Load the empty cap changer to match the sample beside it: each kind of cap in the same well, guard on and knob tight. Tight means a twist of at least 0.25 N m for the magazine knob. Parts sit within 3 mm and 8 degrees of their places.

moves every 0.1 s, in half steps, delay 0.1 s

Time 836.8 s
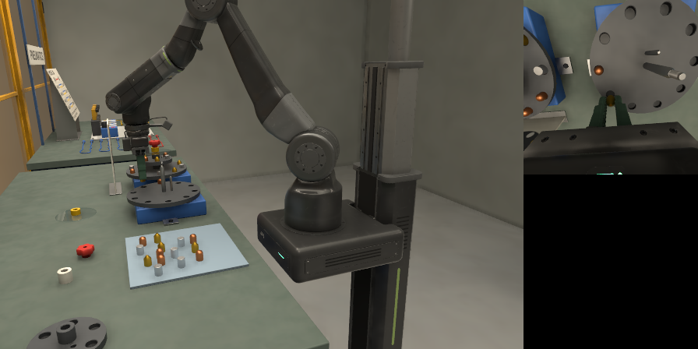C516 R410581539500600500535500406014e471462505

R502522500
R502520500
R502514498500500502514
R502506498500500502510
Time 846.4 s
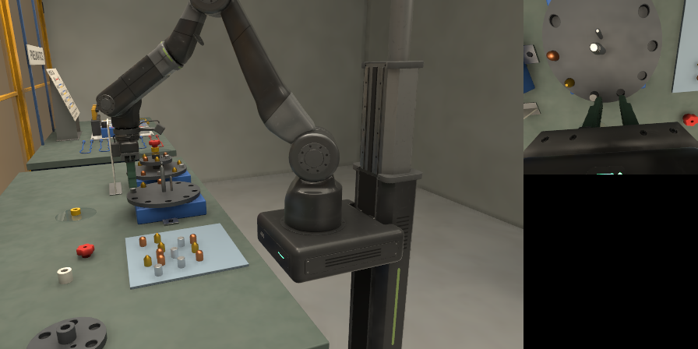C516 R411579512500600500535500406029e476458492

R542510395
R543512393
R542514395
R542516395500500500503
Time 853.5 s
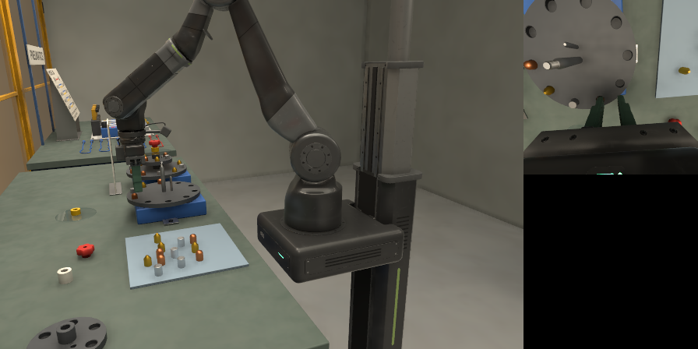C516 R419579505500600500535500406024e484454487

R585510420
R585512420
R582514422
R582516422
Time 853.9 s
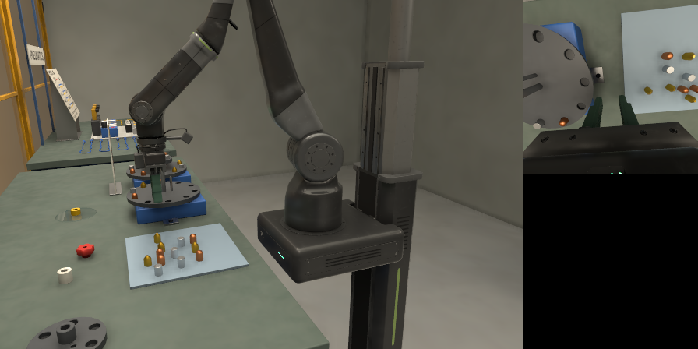C516 R437581488500600500535500406029e495449481

R582518422
R578522426
R570524433500500500503
R548526454
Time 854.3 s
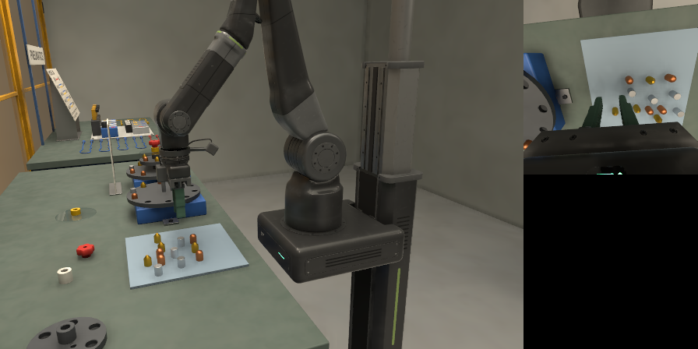C516 R454586472500600501535501406029e502448474

R524526476
R509518493
R502506498498500500494
hold
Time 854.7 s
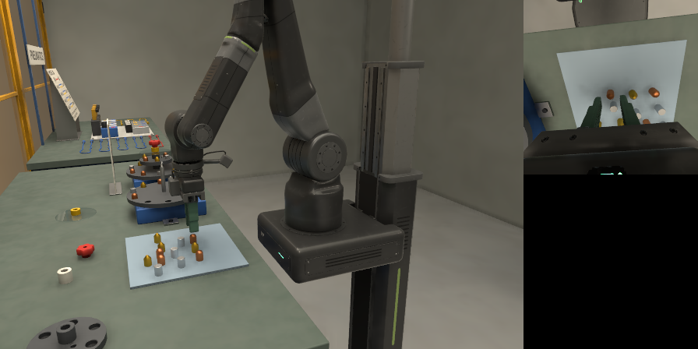C516 R459590467500600501534501406032e500449471

hold
hold
hold
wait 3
R500502502
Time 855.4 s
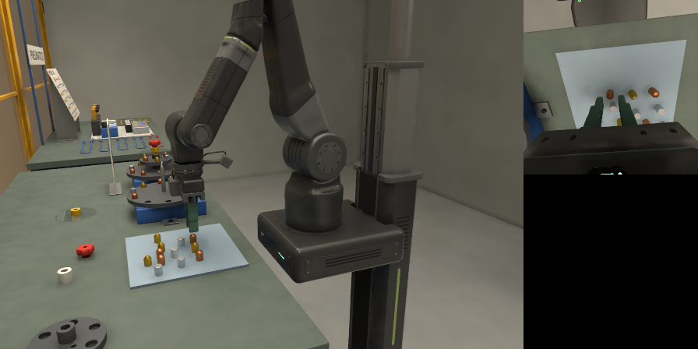C516 R459590467500600500535500406026e500449471

hold
R500500502
hold
hold
R502512500
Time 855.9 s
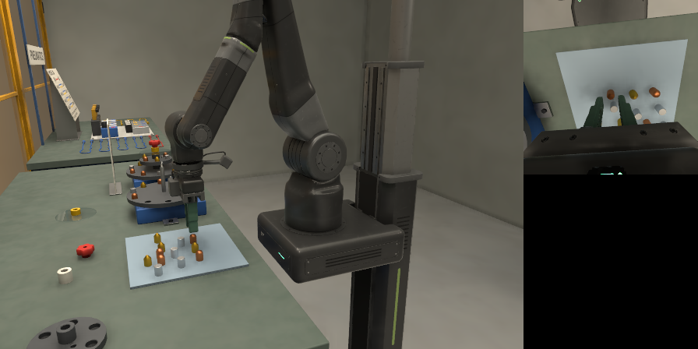C516 R458590467500600500535500406026e500449471

R502524500
R502532500
R500528502
R500516502
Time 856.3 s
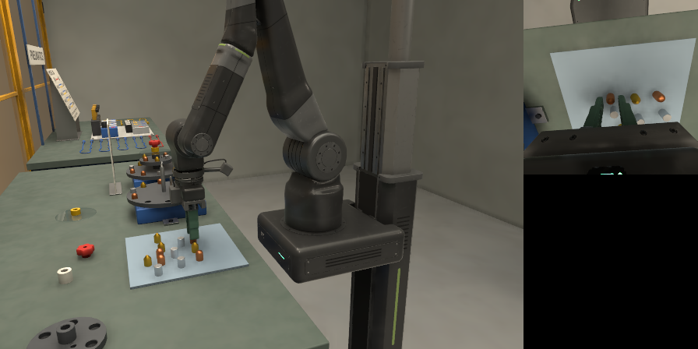C516 R458596467500600500535500406026e493452468

R502506500
R502500500
R502498500500500500482
hold
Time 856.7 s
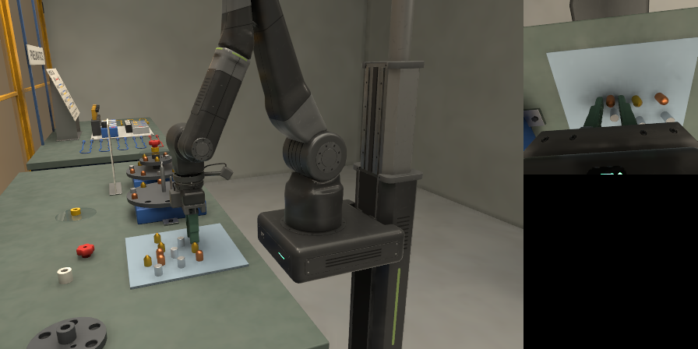C516 R458597467500600500535500406026e493452467

hold
hold
hold
hold
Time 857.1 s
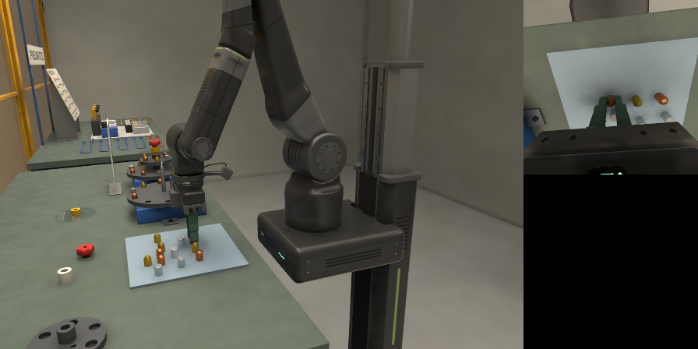C516 R459597467500600500535500406014e493452467

R500498500
R500486502
R500468504
R491446511
R476434524
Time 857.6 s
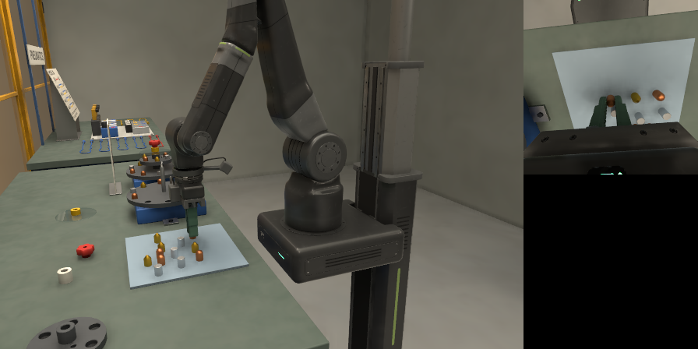C516 R458591468500600500535500406014e499449471

R454440549
R434454569
R423468580
R421476584
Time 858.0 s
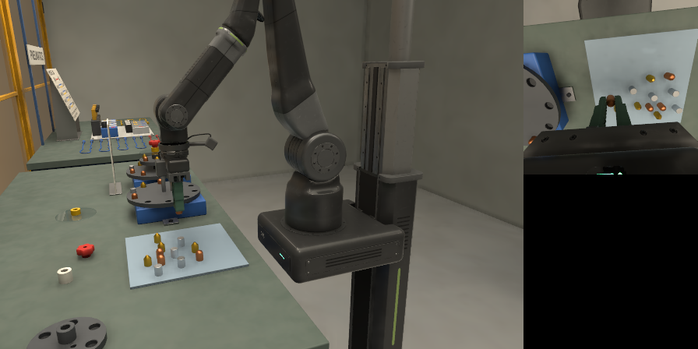C516 R445580481500600499534499406014e501447480

R421480584
R421484582
R426492578
R434500569
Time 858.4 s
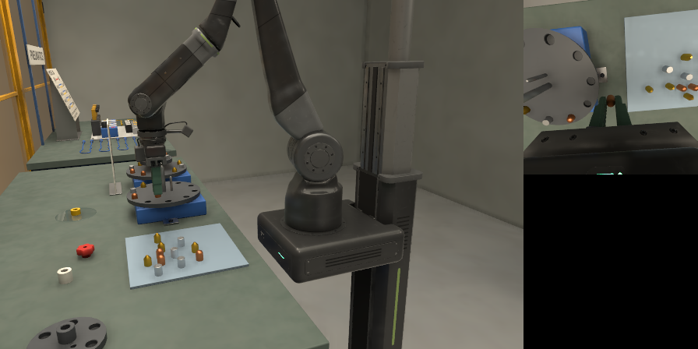C516 R429577499500600500535500406014e491451486

R456510547
R478518524
R493514507
hold
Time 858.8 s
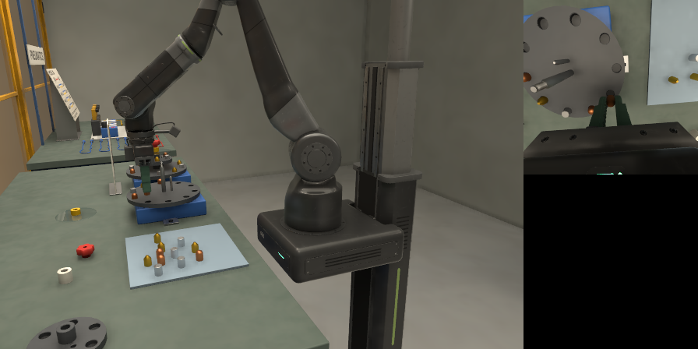C516 R422579506500600500535500406014e484454489

hold
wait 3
R504498498
hold
hold
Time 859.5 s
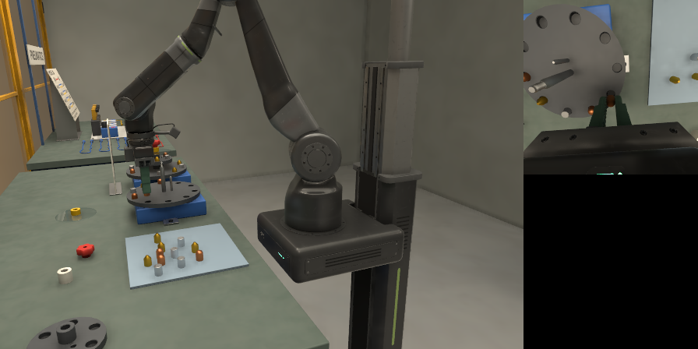C516 R422579505500600500535500406014e484454489

hold
R502508500
R502518500
R502524500
R502524500
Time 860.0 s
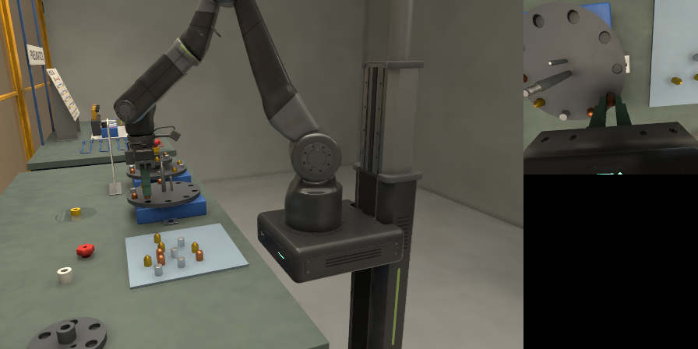C516 R422583505500600500535500406014e482455489

R502518498
R502514498500500500514
R502508500500500500510
R502502500
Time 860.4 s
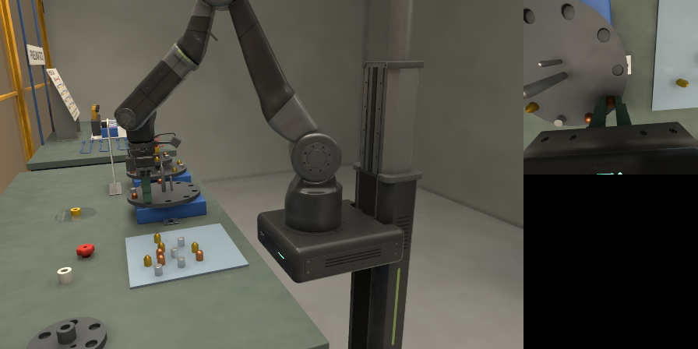C516 R422586505500600500535500406014e479456489

hold
R502496500
R502484498
R504472496
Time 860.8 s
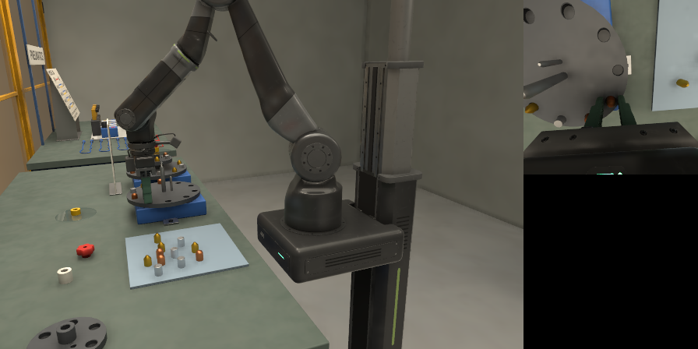C516 R422585505500600500535500406024e480456489

R513464485
R524466470
R541482443
R554498422500500500505
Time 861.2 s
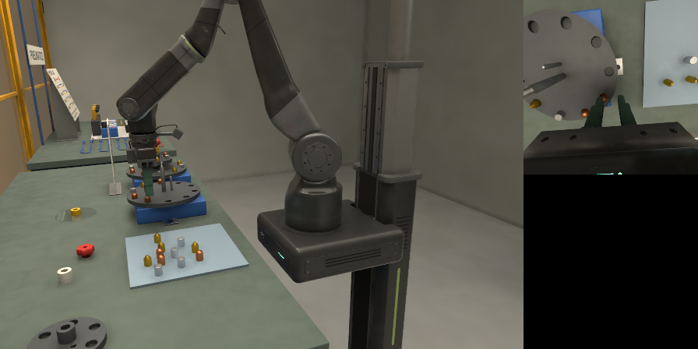C516 R427579499500600500534500406024e488452486

R563510411
R567514411
R567518411
R565522411498500500497
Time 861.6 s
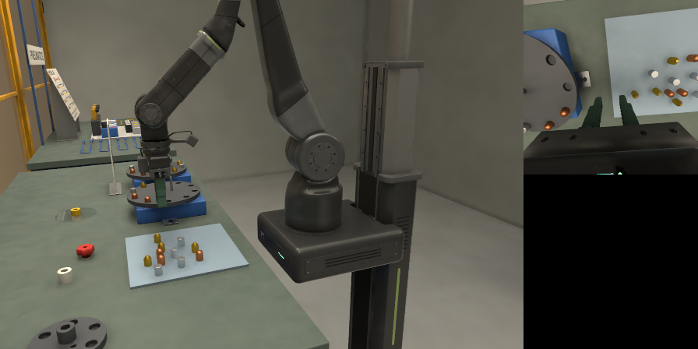C516 R440582480500600501534501406029e496449478

R561526415
R554528426
R538530451
R520528476
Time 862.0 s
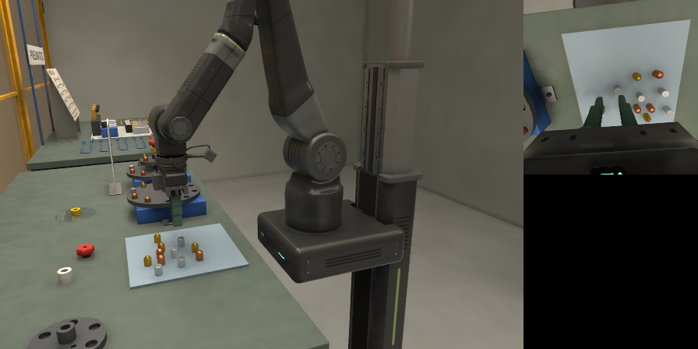C516 R451588465500600501534501406026e498450471

R507518491
hold
hold
R500498502
